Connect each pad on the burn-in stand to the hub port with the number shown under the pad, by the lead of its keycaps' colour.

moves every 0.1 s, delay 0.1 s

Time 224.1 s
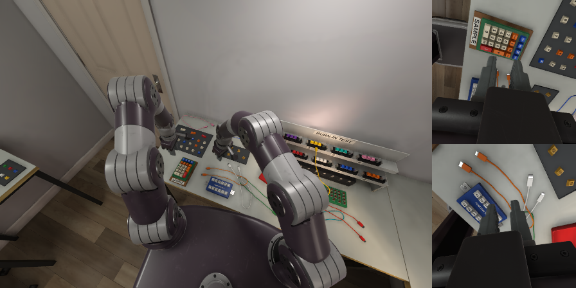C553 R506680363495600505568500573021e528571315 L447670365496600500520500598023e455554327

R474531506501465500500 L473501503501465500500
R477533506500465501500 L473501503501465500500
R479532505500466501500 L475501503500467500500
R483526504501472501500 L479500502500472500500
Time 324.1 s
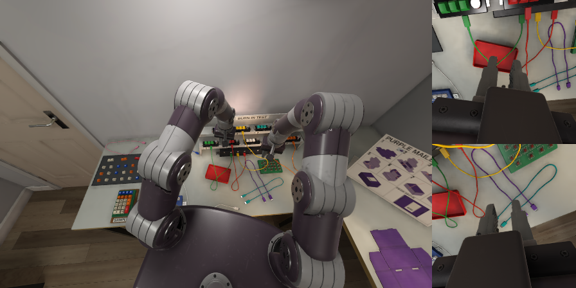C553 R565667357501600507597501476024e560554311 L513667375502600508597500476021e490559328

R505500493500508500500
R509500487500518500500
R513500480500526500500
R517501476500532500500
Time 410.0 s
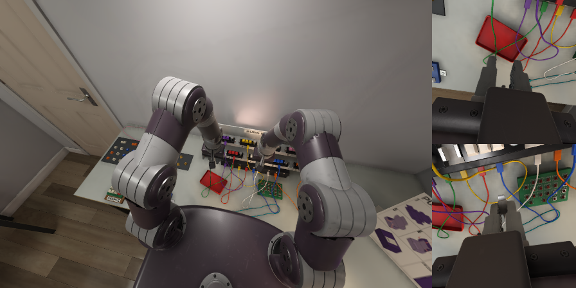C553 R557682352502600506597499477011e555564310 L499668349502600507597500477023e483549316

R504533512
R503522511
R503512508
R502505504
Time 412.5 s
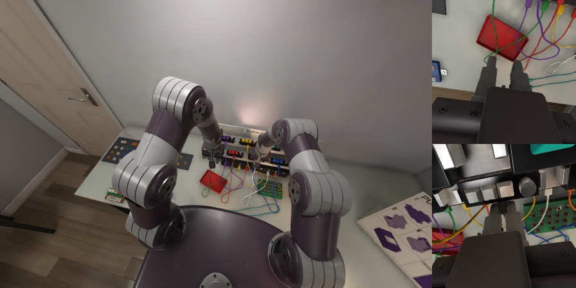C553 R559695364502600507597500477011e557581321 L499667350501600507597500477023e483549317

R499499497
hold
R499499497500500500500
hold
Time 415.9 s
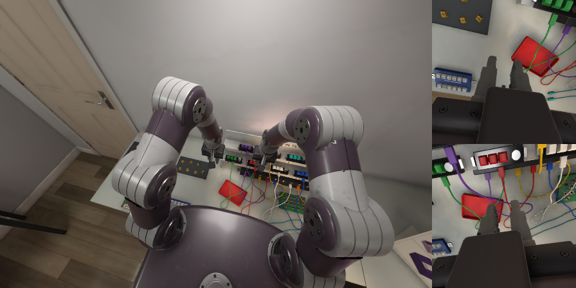C553 R554667346502600508597500476021e555553299 L499667350501600507597500477023e485549315

B523565514
B524567514
B525568514
B524567513
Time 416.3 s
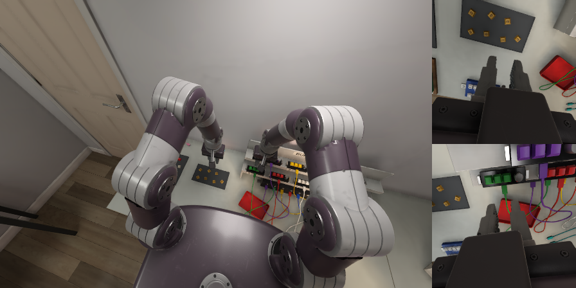C553 R554667346502600508597500476021e556553298 L499668350501600507597500477023e486549314

B523566513
B522563513
B522560512
B521556511
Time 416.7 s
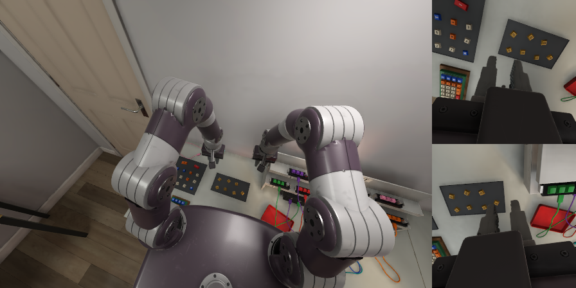C553 R554667346502600508597500476021e557553298 L499668349501600507597500477023e486549314

B518551510
B516544509
B514537508
B511531507
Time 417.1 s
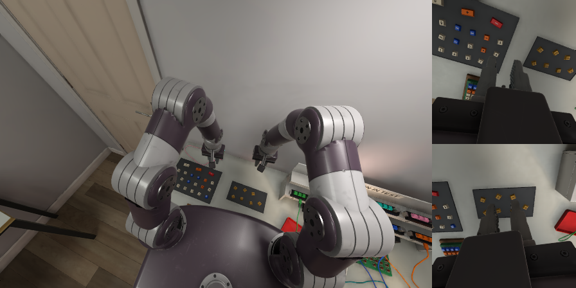C553 R555667345502600508597500476021e556553298 L500668349502600507597500477023e486549314

B508524505
B506515503
B503507501
hold
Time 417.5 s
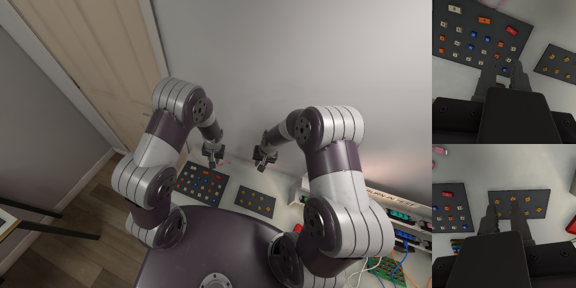C553 R555667345502600508597500476021e555553300 L500668349502600507597500477023e485549315

hold
hold
hold
hold
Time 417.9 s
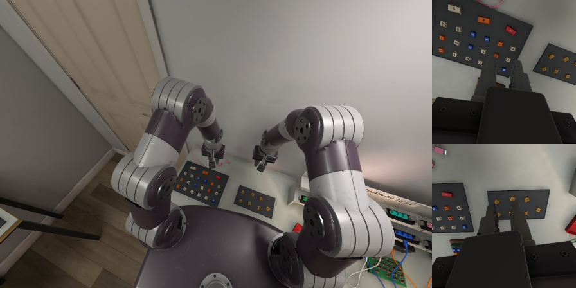C553 R554667346502600508597500476021e552553301 L499667350501600507597500477023e482549316

R500500497500509500500 L502504506500509500500
R502501493500519500500 L507508511501518500500
R504503489499528500500 L512512517501526500500
R505504487499534501500 L514515522502533499500
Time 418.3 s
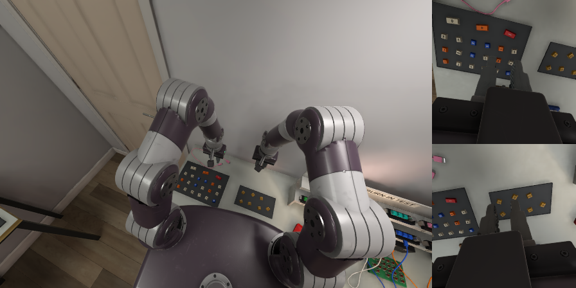C553 R555668344503600507591500459021e553553300 L501670353503600507592500460023e484551318

R505504487499537501500 L515517524502536499500
R504504487499538501500 L515517524502537499500
R504504486499538501500 L515518524501537499500
R504503486500538501500 L514518523501537499500
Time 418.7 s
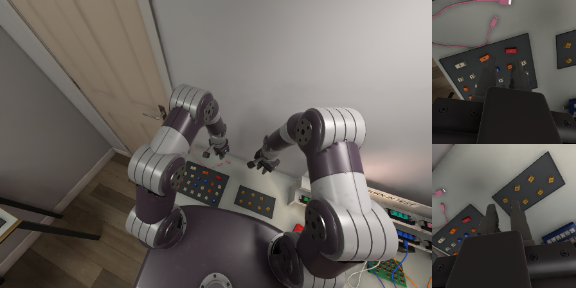C553 R557670339505600504557500418021e554554300 L508678363508600505559500420023e487560326

R504503486500538501500 L513521521501538499500
R504504487499536501500 L512523518501537498500
R503503490500531501500 L510527514501537498500
R502502492500524501500 L508529512501537498500
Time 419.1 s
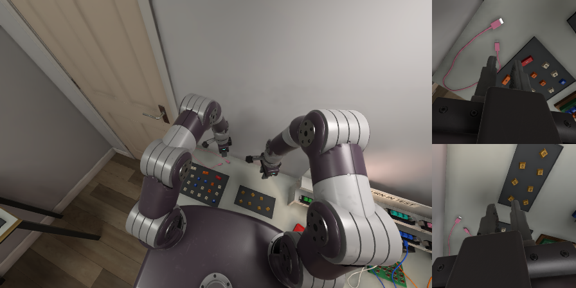C553 R559672334504600501506500400021e555554299 L514687372511599500508499400023e489572334

R501500495500513500500 L507529511501537498500
L506528511501535499500
R500499498500500500500 L505525508501530499500
L504518506500522499500
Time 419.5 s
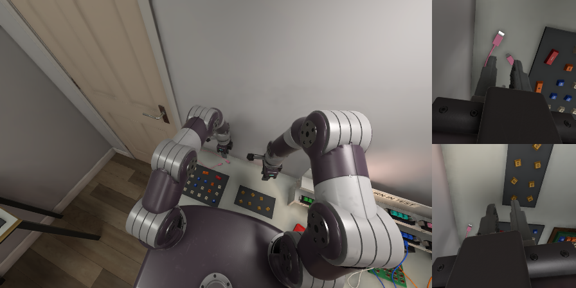C553 R559672332504600500489501401021e555554298 L517700377512599494457499410023e491587340

L502509503500512499500
L501502500501504500500
R499499499 L500499499
hold
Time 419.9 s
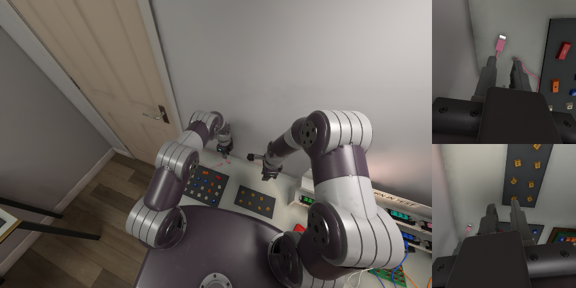C553 R559672332503600500489501401021e555554298 L518704378511599492443500418023e492594342

L500502499500499499500
L503513501502494498500
L506526502504489498500
L506533502504490498500
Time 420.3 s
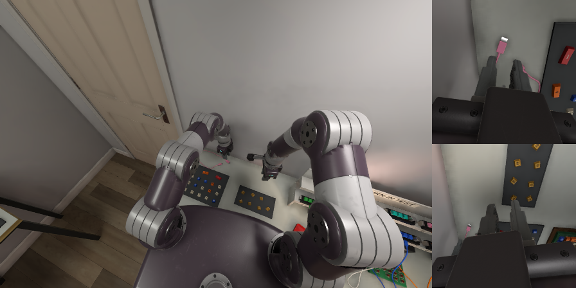C553 R559672332503600500489501401021e555554298 L519708379513599494448502415023e492596342

L503532501503494498500
L501525500
L500516499
L500510499
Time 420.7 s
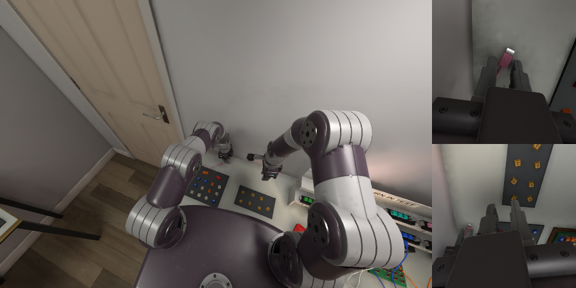C553 R559672332503600500489501401021e555554298 L520720379515599498455506411023e493607342

L500507499
hold
R500500500 L500503500501500500476
hold
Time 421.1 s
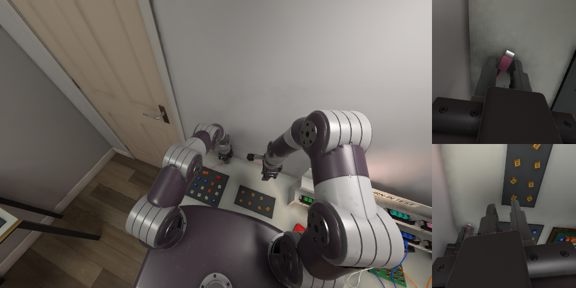C553 R559672332503600501489501401021e556554299 L520722380515599498455506411022e493610343

L502503503501500499500
hold
hold
hold
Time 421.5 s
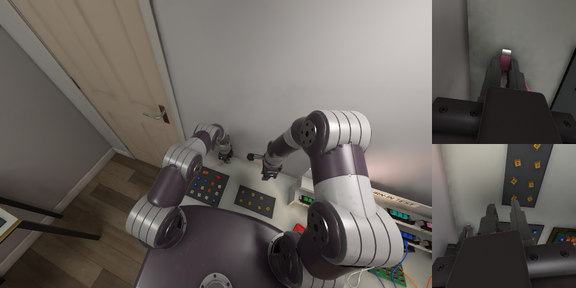C553 R559672333503600500489501401021e556554299 L520722380515599498455505411013e493610343

L500491500
R499499500 L498480500500500500500
L494468500
R497499499 L488464499499502501500
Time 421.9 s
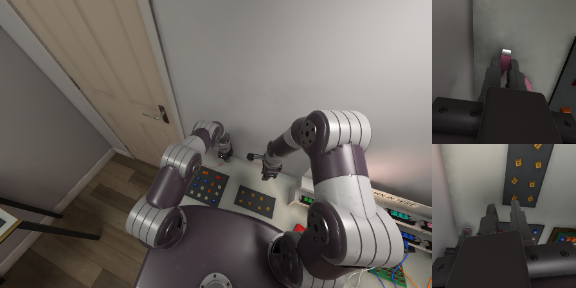C553 R559672332503600500489501401021e555554298 L519717379515599499455506411013e493606342

R490502505500498500500 L477466501500504501500
R482505513500496500500 L465470503500506502500
R473508522500494499500 L456474505499507503500
R466510528500492499500 L452476506499508503500
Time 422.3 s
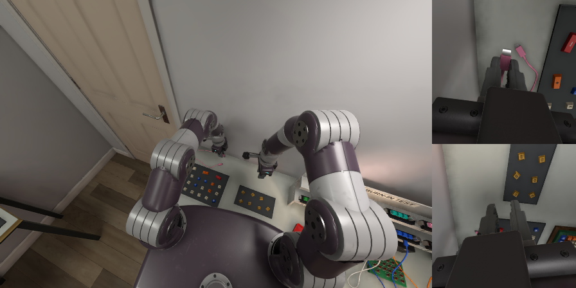C553 R554674337504600500493500400021e553556301 L509703381514599498449505414013e487592343

R462511530500492499500 L449477507500509503500
R461511531501491500500 L449477506500509503500
R461510531501491500500 L450477505500508504500
R462511531501491500500 L449476505500508504500
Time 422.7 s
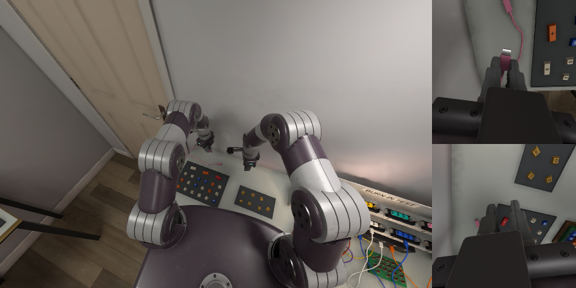C553 R538679350505600500506500400021e544564308 L488694384510599497439504421013e476583343

R462512530501492500500 L450476506501509504500
R462515531501491500500 L450476506501509503500
R465520529501491500500 L450477506500508503500
R469525526501491500500 L452478506500508503500
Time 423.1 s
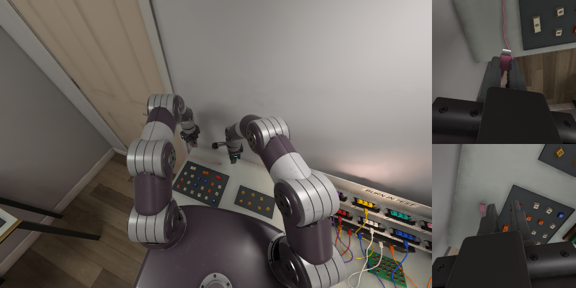C553 R522685363507600501518499402021e534575315 L467684388506600497429503429013e464576342

R473531523501491500500 L460481505501507503500
R476534520501492500500 L470484503501505503500
R481530516502493500500 L484491501
R486523512502495501500
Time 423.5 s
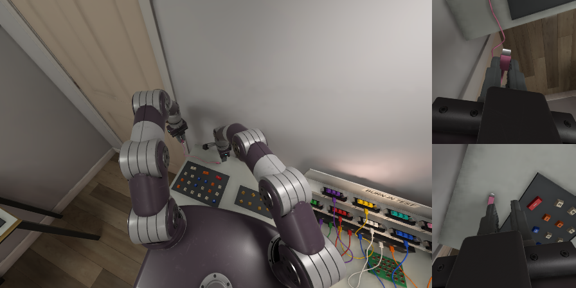C553 R511698372508600501530499405021e527594321 L452678390503600498424501436013e456573340

R493513506501497501500
L501498498
hold
hold
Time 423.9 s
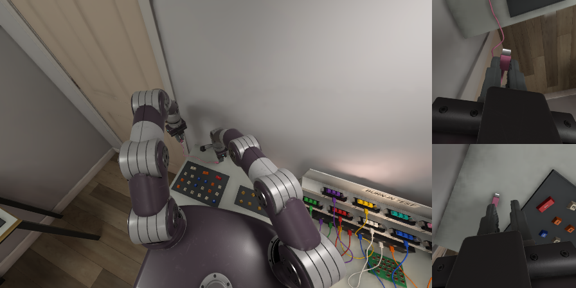C553 R508703375507600502533500406021e525603322 L452677390502600498423500436013e455572340

hold
hold
R502499499 L502499499
R503499499 L503499499
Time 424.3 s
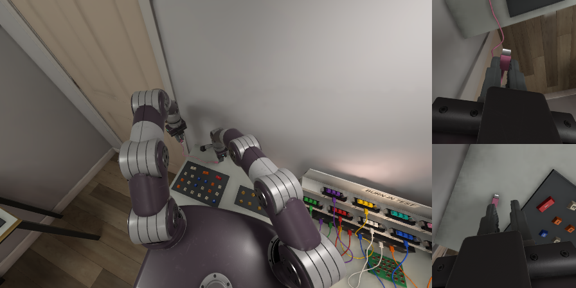C553 R508703375507600503533500406021e525603322 L452677390502600498423500436013e455572340

hold
hold
hold
R503499498 L503499499500501500500 B500500501
R508499498500501500500 L509498500 B500502505
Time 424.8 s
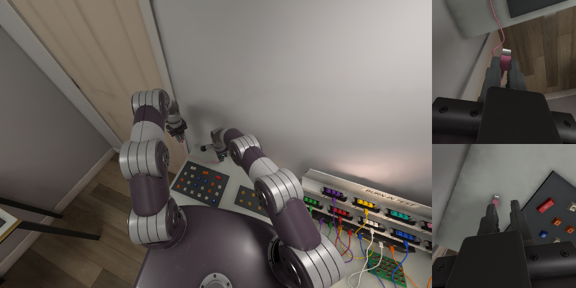C553 R508703375507600503533500406021e525603322 L452677390502600498423500436013e455572340

R515499497500502500500 L516498501500502500500 B501504510
R519499496500503500500 L520499502500503500500 B501506515
R521499495501504500500 L523500502500504500500 B501507518
R523499494500504500500 L525499502500504500500 B501507518
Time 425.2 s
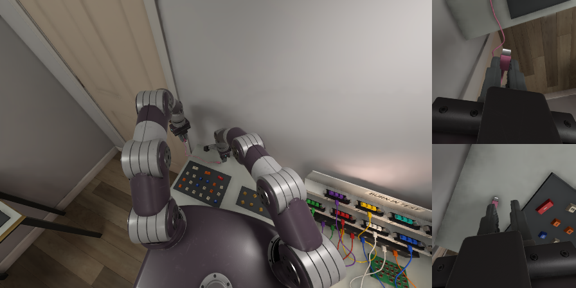C553 R513703374507600502531500405021e527601323 L458677391502600497422500438013e458573341

R521498494500503500500 L524498501501503499500 B501507517
R518498495500503500500 L520498501501502499500 B500506514
R512498496 L514498500500502500500 B500504510
R506499497
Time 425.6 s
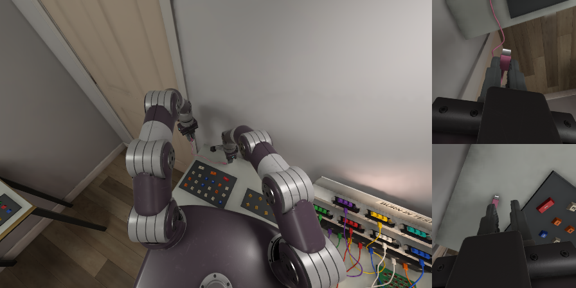C553 R522703372507600502526501403021e532597323 L467677392502600498419501442013e464573341

R503499499
hold
L501499499
hold
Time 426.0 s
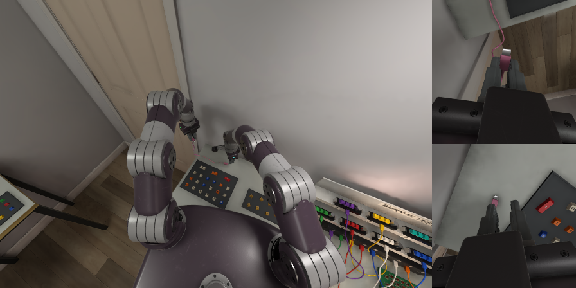C553 R523703372507600502525500403021e533597323 L469677392502600497418500443013e465573341

hold
hold
L501499498
hold
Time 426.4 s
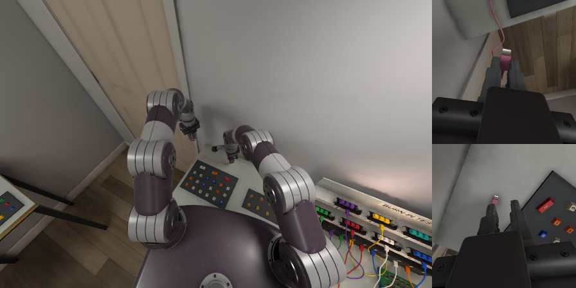C553 R523703372507600502526500403021e533597323 L469677392502600497418500443013e465574341

hold
hold
R494506503500511500500
R488514507500522500500
R485520508500528500500
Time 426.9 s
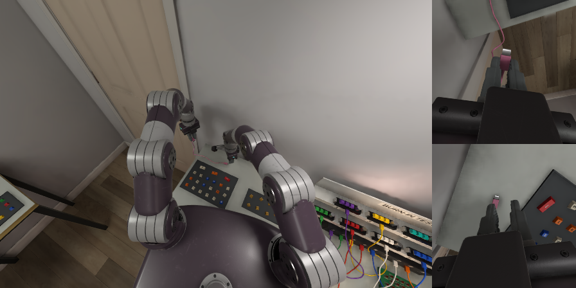C553 R522704373507600502520500402021e532599323 L469677392502600497418500443013e465574341

R484521509501528500500
R488524506501521500500
R494525503501512500500
R499521500
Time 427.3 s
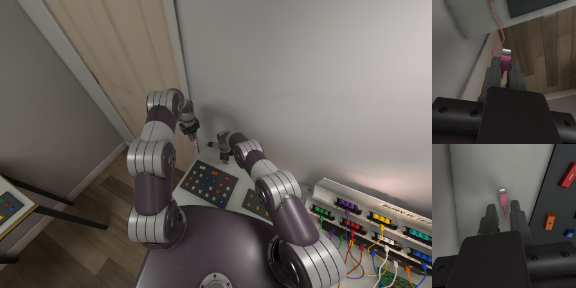C553 R516713377508600499482500402021e529614324 L469677392502600497418500443013e465573341

R500516499501501501500
R500511499
R501508499500500500479
hold
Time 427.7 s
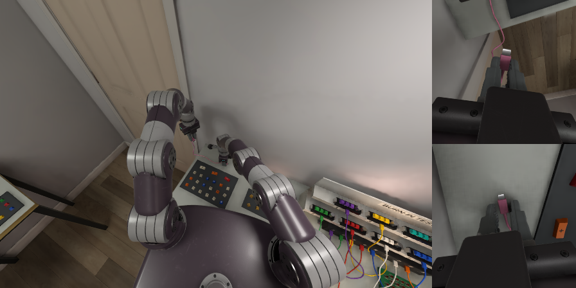C553 R515721377507600499478500402021e529624323 L469677392502600497418500443013e465573341

hold
hold
R501502497500500500500
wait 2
R501490497
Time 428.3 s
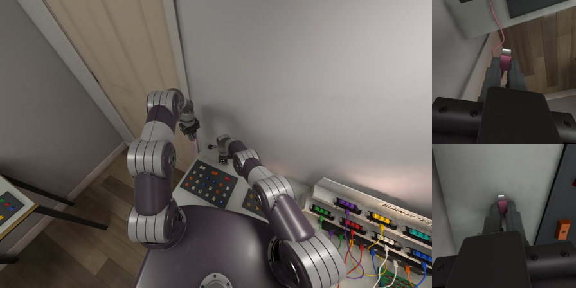C553 R516721378507600499478501402011e530625324 L469677392502600497418500443013e465574342

R502476496500498500500 L502497498500499500500
R505461493500493500500 L507489494500491500500
R510454486500489500500 L513480489500482499500
R515449481499484500500 L520469484500473498500
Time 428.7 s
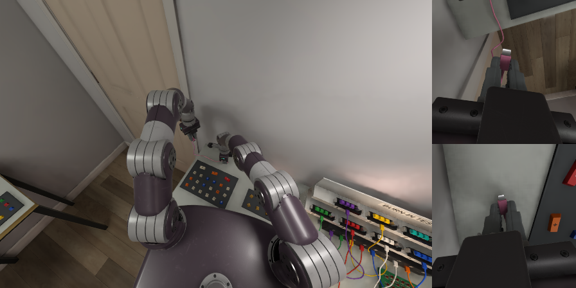C554 R516713376507600500483501402011e530613324 L470676391502600497421500438013e465572340

R518448477499479500500 L526463480500466498500
R519449475499477500500 L529464477500463498500
R520449474499477499500 L529471474499462498500
R520450473499477499500e512445481 L530482469499462497500e506488488
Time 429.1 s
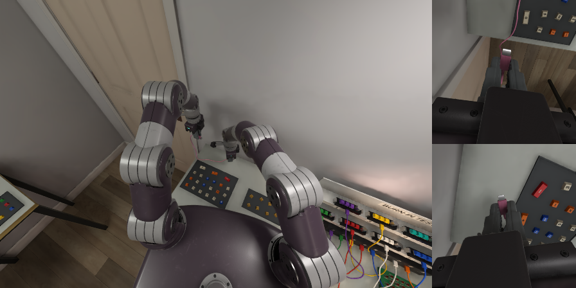C553 R523692368507600503510502401011e533585320 L479662384505600500457502410013e469559332

R520452472499477499500e507469489 L531491465500462497500e513481476
R521453471499477499500 L532497461501462498500
R523455469499477500500 L532501459501462498500
R527463467499477500500 L533502458501462498500
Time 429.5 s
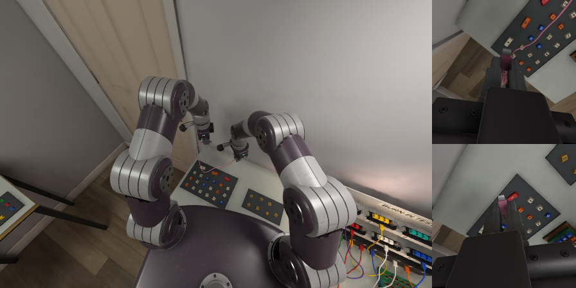C553 R531673357507600504542501409011e539565308 L492658370507600504512503401013e475551321

R531475465499477500500 L533502459501463498500
R536485463499477500500 L532503459501462498500
R540493461499478499500 L531503459501462498500
R541496459499477499500 L531502459501462499500
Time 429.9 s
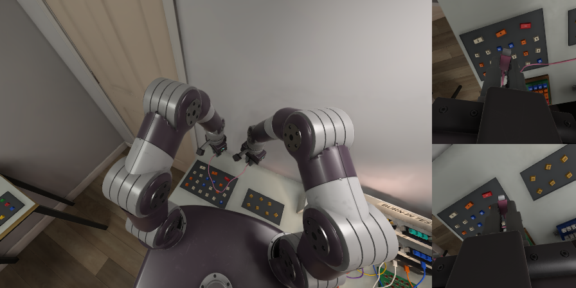C553 R543661344504600506570501429011e547551296 L505659353505599510563505423013e482547311

R541497458499477499500 L530502460501464499500
R541498459500477499500 L526502466500469499500
R539498461500478499500 L519502474500477499500
R533498467499482499500 L510501486500487499500
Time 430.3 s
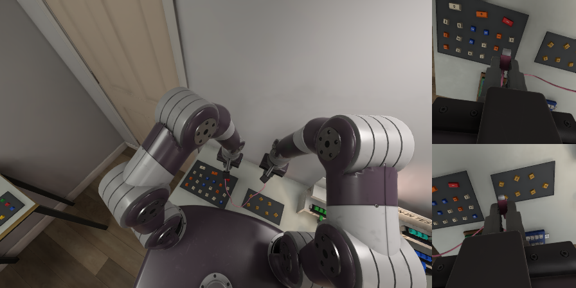C553 R560660327502600508590501456011e556545285 L516660337499599514593506465013e489546302

R525498474499486499500 L503500495
R513499485499492499500
R504500494499497499500
hold
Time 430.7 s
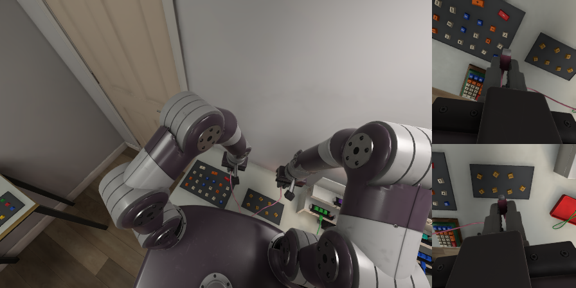C553 R571660317501600508597501475011e561542279 L519661334498599513597505476013e490547300

hold
hold
R499499499
L499500499
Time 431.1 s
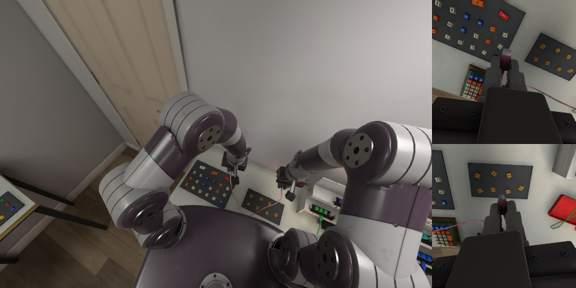C553 R572660316502600507597500476011e561542279 L519661334498599513597505476013e491547300

L498500499
hold
hold
hold
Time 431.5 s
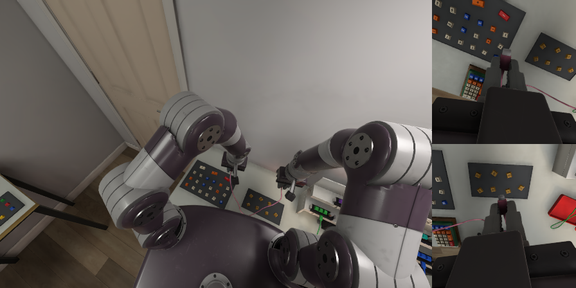C553 R571660316502600507597500476011e561542279 L519661333498599513597505476013e490547300

B499498499
B497492498
R500499499 B495484495
B492475492
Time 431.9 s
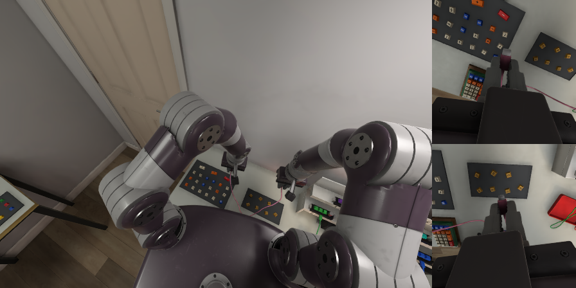C553 R572660316502600507597500476011e562542278 L519661333498599513597505475013e491547299

B489467490
L503499498500500501500 B486460488
L502499498 B484453485
B482447483
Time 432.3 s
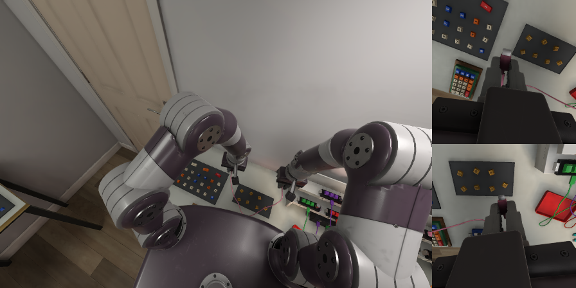C553 R572660316502600507597500476011e562542278 L519661333498599513597505475013e491547299

B480442482
B479439481
B477436480
B477434480
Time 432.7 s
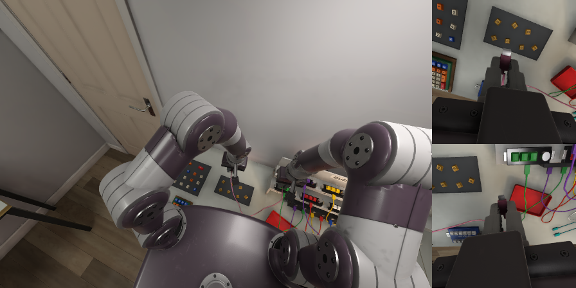C553 R572660316502600507597500476011e561542278 L519661333498599513597506475013e491547299

B477433479
L499499499 B477434479
B477434479
B478438481
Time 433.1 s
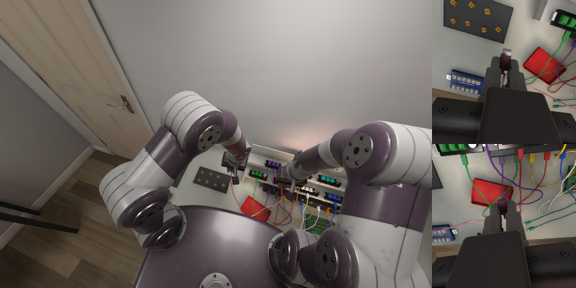C553 R572660316502600507597500476011e561542279 L519661333497599513597506475013e491547300

B479441482
B481446483
B484452485
B486458487
